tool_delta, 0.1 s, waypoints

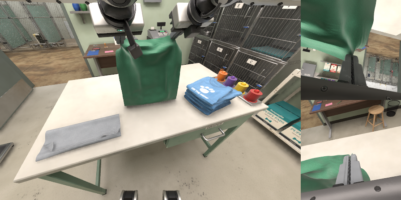R 90 77 444, -27 55 79, 95 0 32, 2. L -101 79 380, -27 56 79, -95 0 -32, 2. Base. Head 0 43. Camera 1243, 0 68 73, 100 0 0

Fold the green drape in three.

R477500490500503500499 L522500490500497500498 B500500500 E500499
